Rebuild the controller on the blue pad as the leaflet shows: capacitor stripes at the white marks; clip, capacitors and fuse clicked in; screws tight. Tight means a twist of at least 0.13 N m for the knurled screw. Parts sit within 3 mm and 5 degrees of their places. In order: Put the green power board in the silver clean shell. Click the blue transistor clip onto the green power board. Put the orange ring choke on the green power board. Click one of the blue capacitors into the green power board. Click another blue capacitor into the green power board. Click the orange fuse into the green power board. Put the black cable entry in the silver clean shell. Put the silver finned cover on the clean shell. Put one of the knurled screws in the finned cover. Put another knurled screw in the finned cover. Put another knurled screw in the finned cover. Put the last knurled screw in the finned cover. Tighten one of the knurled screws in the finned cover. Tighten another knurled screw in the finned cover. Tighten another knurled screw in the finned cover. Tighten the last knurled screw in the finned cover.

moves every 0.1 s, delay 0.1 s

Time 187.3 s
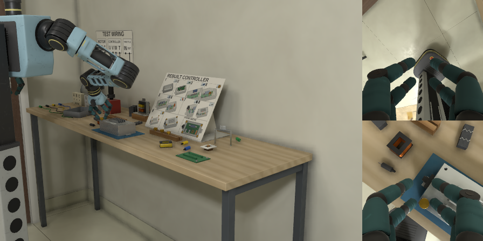C512 R402591736512587548597500475028t519478631i519522631m481522630r481481629e443534650 L286566759500600500600500509022t518519631i519481631m481481631r481519631e224503715

Rm500498501r500500501
Rm500496501
hold
Rr500501501
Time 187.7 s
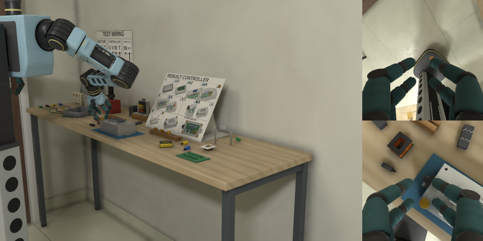C512 R402591736512587548597500475028t519478631i519522631m481524631r481478630e443534650 L286566759500600500600500509022t518519631i519481631m481481631r481519631e224503715

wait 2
R500498499
R500495499
R500490499
R501485499
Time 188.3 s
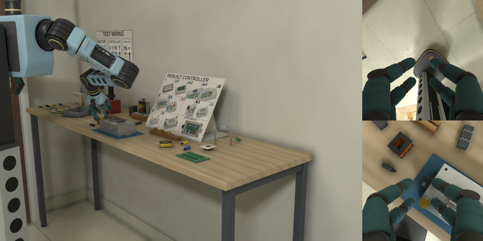C512 R402591736512587548597500475028t519478631i519522631m481522631r481479631e443534650 L286566759500600500600500509022t518519631i519481631m481481631r481519631e224503715

R501484499
R501485499
R500490499
hold
